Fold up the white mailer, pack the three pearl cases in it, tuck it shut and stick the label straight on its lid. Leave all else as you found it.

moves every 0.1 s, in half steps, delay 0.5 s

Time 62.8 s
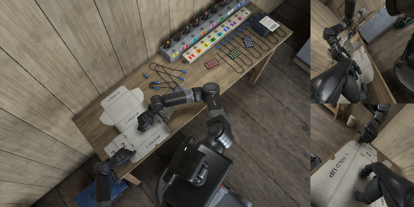C567 R453866366499600501420499440047t515514624i524577626m506576625r490540566l479539559e547819397 L429866317514598513427519435016t517475606i517431607m506456575r490460566l478461560e414825222

Rt500501501i500501501m500499501
Rt500504500i500500501 L508502507
Rt501507500m500499501 L508500507t499499500
Rt501509500 L508498507
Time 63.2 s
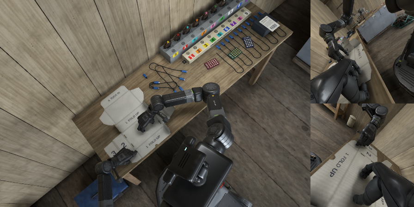C567 R453866366499600501420499440056t515506625i524578625m506577625r490540566l479539559e547819397 L430870319514598512427519434016t517475606i517431607m506456575r490460566l478461560e416827224

Rt501511500 L508494507
Rt501513499i500499500m500498500 L509486508
Rt501515499i500498500m500497500 L508476509t500497499
Rt501517499 L512470511
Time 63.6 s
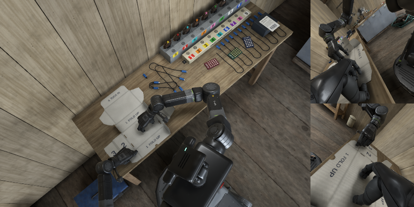C567 R453866366499600501420499440057t515505625i524578625m506577625r490540566l479539559e547819397 L431870319514598512427518434017t517476606i517431607m506456575r490460566l478461560e416827224

Rt501516499i500497500 L514468514t500495498
Rt501516499m500496500 L513476513
Rt501515499i500496500 L512486511t500494497
Lt499493497
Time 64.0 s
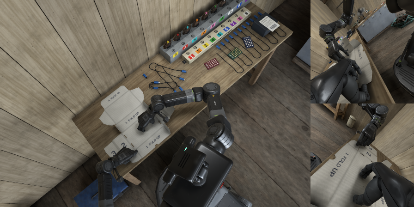C567 R453866366498600500420499440056t515508624i524579626m506578625r490540566l479539559e548819397 L431869319514598512427518434019t517478608i517431607m506456575r490460566l478461560e415827224

Rt501511499i500495500
Lt499492497
Ri500495500m500498500
Rt500505500i500494500
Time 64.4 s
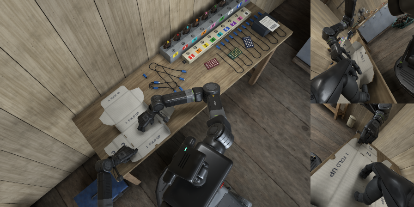C567 R453866366499600500420499440047t515516624i524579625m506577625r490540566l479539559e548819397 L432864320514598512427518434020t517478608i517431607m506456575r490460566l478461560e414826225

Rt500503500m500499500 Lt500493498
Rt500501501 L503504503t500493499
Rt500500501m500501500 L492508493
Rt500499501i500494500 L487518490
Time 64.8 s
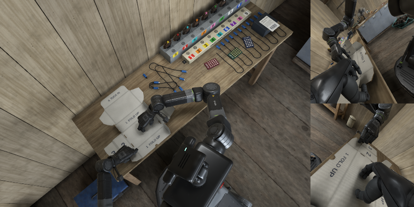C567 R453866366498600500420499440039t515522624i524578625m506575625r490540566l479539559e548819397 L432864320514598512427518434018t517477606i517431607m506456575r490460566l478461560e414825225

Rt500497501m500502500 L487526490t500495500
Rt500495501 L492530496t500498501
Rt500494501i499493499 L498530501502500499500
Rt500492501i499493499 L505522506503500497500t500501501
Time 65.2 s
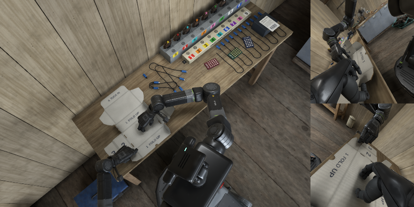C567 R453866366498600500420499440037t515524624i524578626m506574625r490540566l479539559e548819397 L432864320514598512427518434016t517475605i517431607m506456575r490460566l478461560e414825225

Rt500492501i499493499 L512512511503500495500t500501500e503504503
Rt500491501 L510500512508500491500t500501500
Rt500490501 L509496511513500484500
Rt500490501 L505492506520500477500t499500500
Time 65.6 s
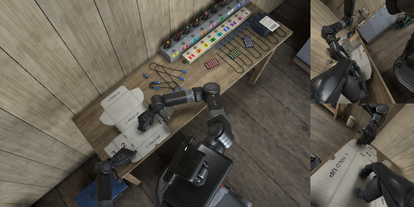C567 R453866366498600500420499441038t516524624i524578626m506576625r490540566l479539559e548819397 L430868318514598512427519434012t517470605i517431607m506456575r490460566l478461560e415826223

Rt500490501m500501500 L505488506526500472500
Rt500490501i500498500 L504482505524500473500
Rt500489501 L508478507516500482500
Ri501499500 L512470511507502492500t500498498
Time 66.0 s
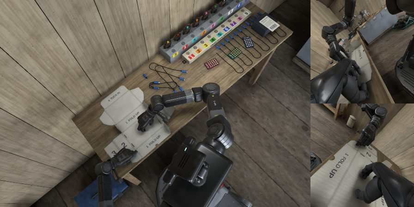C567 R453866366499600500420499440038t515521624i523575625m506576625r490540566l479539559e547819397 L431870319518597516428524435015t517474607i517431607m506456575r490460566l478461560e416827223

Ri501500500 L518464519497502503500
Ri501502501 L527464527490502510500
Rt501490502i500503501m500502501 L536472535484500518500
Rt501491501i500504501 L543480540481500521500
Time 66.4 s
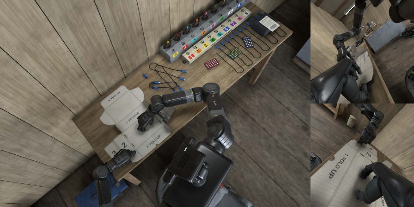C567 R453866366499600501420499440039t515520624i523573625m506576625r490540566l479539559e547819397 L431867319532590529433544440017t517476607i517431607m506456575r490460566l478461560e419831221

Rt501492501i500507501 L547490542481500521500
Ri501507501 L550502547481500518500t498499502
Rt502494501i501509501 L556512550484502515500t498501505
Ri501509501 L557526552488502510500t498503507
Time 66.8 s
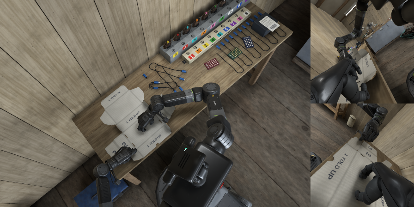C567 R453866366499600501420500440041t515517624i524571625m506576625r490540566l479539559e547819397 L434861322530591527432540439016t518475605i517431607m506456575r490460566l478461560e418830222

Ri501509501 L550538547t499507508
Ri500508501 L541530541t500504503e512512537
L534534532
Rt502493501 L526536523
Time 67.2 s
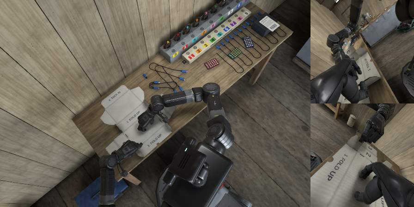C567 R454866366499600501420500440043t514516625i523572625m506576625r490540566l479539559e547819397 L441857328518597516428524435011t517470600i517431607m506456575r490460566l478461560e414826230

Rt502494500i500508500 L517532515
L509524508t501500499
Lt501499499
hold
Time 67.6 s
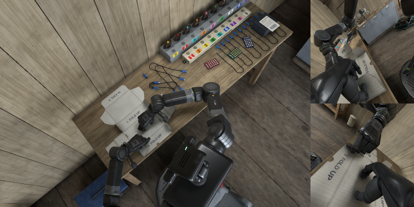C567 R454866366499600501420500440044t515517625i524575625m506577625r490540566l479539559e547819398 L451863336515598512427519435017t516476608i517431607m506456575r490460566l478461560e415828240

Rt503495501 L501504502500500500500t501498499
hold
Ri501504501 Lt501498500
Lt501498500
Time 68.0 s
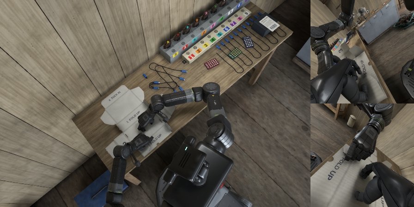C567 R454866366499600501420500440046t515516624i524578625m506577625r490540566l479539559e547819398 L454868338514598512427519435019t516477607i517431607m506456575r490460566l478461560e418830243

Rt503496501i500502501 L498498501
Rm500501501 L500474503500498500500
Ri500502501 L497446503
L482424494506496508500
Rt503497500i500501500 L468424482511496517500
Ri500501500 L465446469521494532500t500501500
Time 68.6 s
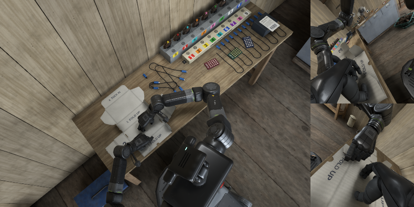C567 R454866366499600501420500440046t515516624i524579625m506577625r490540566l479539559e547819397 L454868339514598512427519435017t517476606i517431607m506456575r490460566l478461560e418830243

L471470464527494543500
Rt503498500m500501500 L480490462532494549500
Ri500500501 L484498464534494552500
Rt503499501 L487502464534494552500
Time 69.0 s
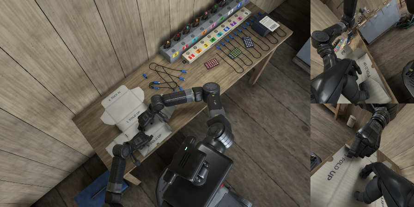C567 R454866366499600500420499440046t515516625i524578626m506577626r490540566l479539559e547819397 L453860339512598514427518434016t518474606i517431607m506456575r490460566l478461560e416828243

Rt503500501i500499500 L488504466532494549500
L491502479522496534500
Rt503500501m500499500 L494500492
Rt503501501
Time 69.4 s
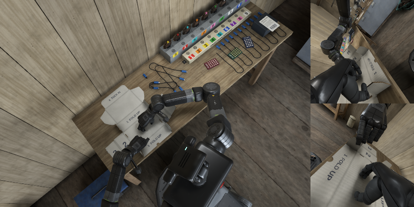C567 R453866366499600500420499440046t515515624i524578626m506576625r490540566l479539559e547819397 L446853333487595529426511433017t517475606i517431607m506456575r490460566l478461560e413824232

Ri500498500
hold
Ri499497500
Rt503502500
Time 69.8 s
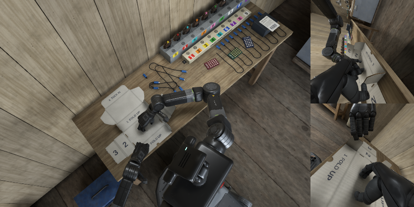C567 R454866366499600500420499440047t515516624i524578626m506577625r490540566l479539559e547819397 L443853327460579546427502432017t517475606i517431607m506456575r490460566l478461560e416827220

L498502501
Ri499496500m500499500
Rt503503500
hold
Ri500495500
Rt503504500
L498514501504498502500t500495500i500505500
L497538503509498508500
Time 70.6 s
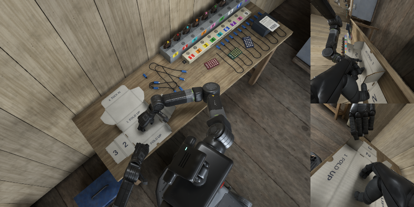C567 R454866366499600501420499440046t515516624i524578625m506577625r490540566l479539559e547819397 L443853327458578547427502432017t517475606i517431607m506456575r490460566l478461560e416827219

Rt503505501i499494500 L498556501514498512500i501505500
L498554501513500513500t500498500i501505500
Rt503505500 L500538500i501505500
Rt503505500i499493499 L498518501503500503500t500498500i500505500
Lt500497500i500505500
Rt504506500i500493499 Lt500496500i500505500
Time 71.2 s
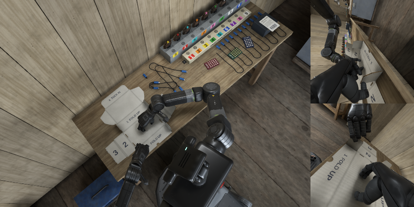C567 R454866366499600500420499440046t515516624i524578626m506576625r490540566l479539559e547819397 L443857327456575549427502431011t518471606i517435608m506456575r490460566l478461560e418828217

L497500503t500499500i501505500
Rm500501500 Lt500502500i501505500
Rt504506499 Lt500501500i500503500
Lt501494497i501504497m500500499r500500499l501499499
